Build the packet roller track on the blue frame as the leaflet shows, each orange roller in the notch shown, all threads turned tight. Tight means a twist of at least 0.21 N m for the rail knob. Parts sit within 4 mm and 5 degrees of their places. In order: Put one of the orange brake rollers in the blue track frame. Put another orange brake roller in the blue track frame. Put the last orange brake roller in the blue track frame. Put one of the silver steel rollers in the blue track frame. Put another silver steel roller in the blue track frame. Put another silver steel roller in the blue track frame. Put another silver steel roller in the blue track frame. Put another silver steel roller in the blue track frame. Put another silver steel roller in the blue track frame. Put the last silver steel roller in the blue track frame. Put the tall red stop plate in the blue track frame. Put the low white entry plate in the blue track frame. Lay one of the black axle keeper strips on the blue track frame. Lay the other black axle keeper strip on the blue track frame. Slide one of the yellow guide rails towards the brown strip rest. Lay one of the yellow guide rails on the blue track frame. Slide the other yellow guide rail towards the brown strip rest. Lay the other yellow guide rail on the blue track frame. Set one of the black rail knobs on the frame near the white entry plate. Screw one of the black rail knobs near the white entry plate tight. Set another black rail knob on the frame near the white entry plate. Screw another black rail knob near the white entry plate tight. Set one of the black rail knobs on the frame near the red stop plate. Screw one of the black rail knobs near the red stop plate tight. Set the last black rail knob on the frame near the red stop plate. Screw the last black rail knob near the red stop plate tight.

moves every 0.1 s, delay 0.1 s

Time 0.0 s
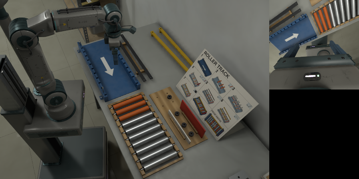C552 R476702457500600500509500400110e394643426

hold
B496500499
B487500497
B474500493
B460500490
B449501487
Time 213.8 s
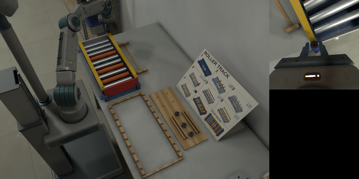C552 R451768586501600500406500466034e413693508

R500500500500444500500e506497498
R500500500500444500500
R500500500500444500500
R500499500500443500500
R500499500500443500500
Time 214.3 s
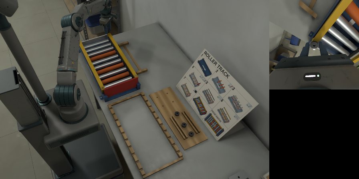C552 R451768586501600499468500405034e416691507

R500500500500444500500
R501500499500444500500
R501500499500444500500
R500499500500444500500
R500500500500444500500
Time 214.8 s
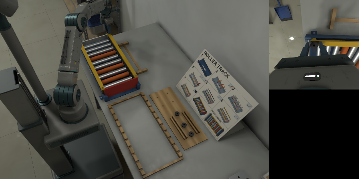C552 R451768586501600500562499422034e421689505

R500500500500444500500
R500500499500443500500e509498498
R500499500500443500500
R499499500500444500500
R500499500500444500500
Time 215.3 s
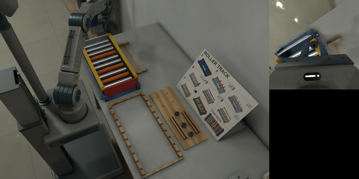C552 R451768586501600500599499510034e427687504

R500500499499444500500
R500500499500444500500
R500500500500444500500
R500499500500444500500
R500500500500444500500
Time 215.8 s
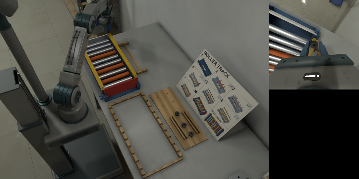C552 R451768586500600499537500593034e434688502

R500500500500444500500
R500500499500443500500e508501498
R500500500500443500500
R500500500500444500500
R501500500500444500500
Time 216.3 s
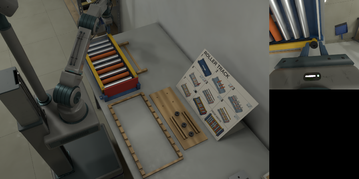C552 R450768586501600499450501587034e438688502

R500500499500451500485
R500500500500488500500
R500500500500529500500
R500500500500552500500
R500500500500556500500
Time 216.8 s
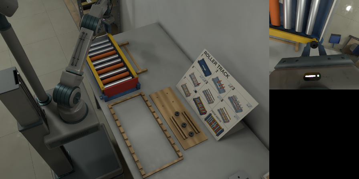C552 R451768586501600499433501575027e441689501

R500500500501556500500
R500500500501557500490
R500500500500557500500e486498503
R500500500500556500500
R500500500500556500500
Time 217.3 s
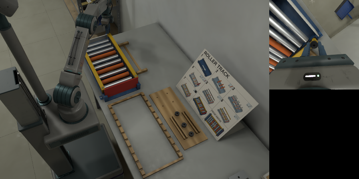C552 R451768586500600499526500596027e435688502

R500500500500556500500
R500500500500557500500
R500500500500557500500
R500500500500556500500
R500500500500556500500
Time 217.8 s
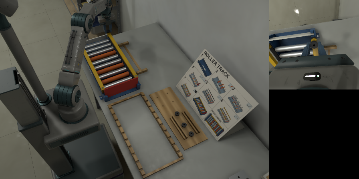C552 R451768586500600500595500530027e429687503

R500500500500556500500
R501500500500557500500
R501500500500557500500e486503504
R501500500500556500500
R500500500500556500500
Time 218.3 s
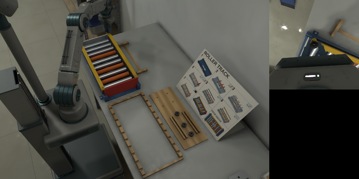C552 R451768586500600500577499436027e424688505

R500500500500556500500
R500500500500556500500
R500500500500557500500
R500500500500557500500
R500500500500556499500
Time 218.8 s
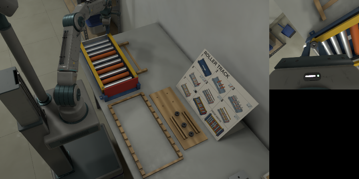C552 R451768586500600500479500402027e417690506

R501500500500556499500
R501500500500557500500e488508504
R501500500500557500500
R500500500500556500500
R500500500500556500500
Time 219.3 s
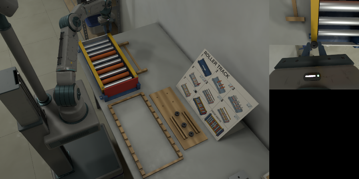C552 R451768586501600500411501455027e413693508

R500500500500553500500
R500500500500534500500
R500500500500514500500
hold
hold
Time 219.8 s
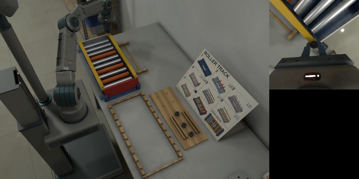C552 R451768586501600500401501514027e410695509

R500500500500478500510
R500500500500456500507
R501500499500444500500
R501499499500443500500
R500499500500443500500e506496498
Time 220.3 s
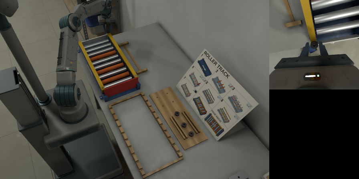C552 R451768586501600500410501457034e413693508

R500500500500444500500
R500500500500444500500
R500500499500444500500
R500499499500444500500
R500500500500444500500
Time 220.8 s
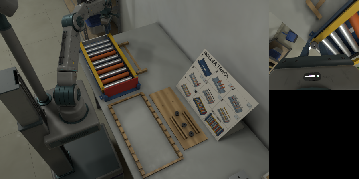C552 R451768586501600500487500401034e417690507

R501500500500443500500
R501499500500443500500
R499499500500444500500
R500500500500444500500
R500500500500444500500
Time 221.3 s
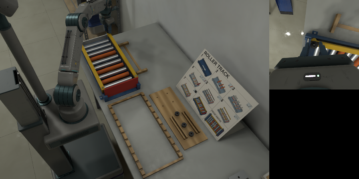C552 R451768586501600500576499435034e423688505

R500500499500444500500
R500499499500444500500e508499498
R500500500500444500500
R500499500500444500500
R500500500500443500500
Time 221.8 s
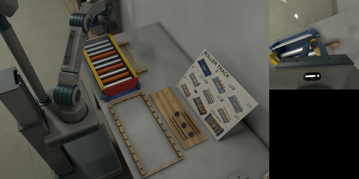C552 R451769586500600500596500529034e428688504

R500500499500443500500
R500500500500444500500
R500500500500444500500
R501500500500444499500
R500500499500444500500
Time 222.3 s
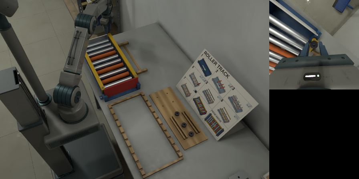C552 R451769586500600500528500596034e434688502

R499499499500444500500
R500500500500444500500
R500500500500444500500e508501499
R501500500500444500500
R500500500500451500485
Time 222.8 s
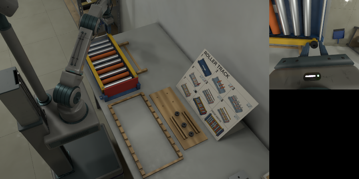C552 R451769586501600499435501576034e439689501

R500501500500487500500
R500500499500528500500
R500500499500552500500
R500500499500557500500
R500500500500557500500
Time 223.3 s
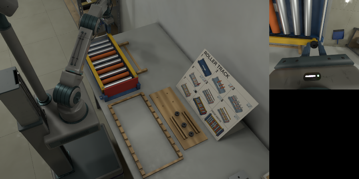C552 R451769586501600499458501591027e438688502

R500500500500557500500
R500500500500556500500
R500500500500556500500
R500500500500556500500
R500500500500557500500e485499503
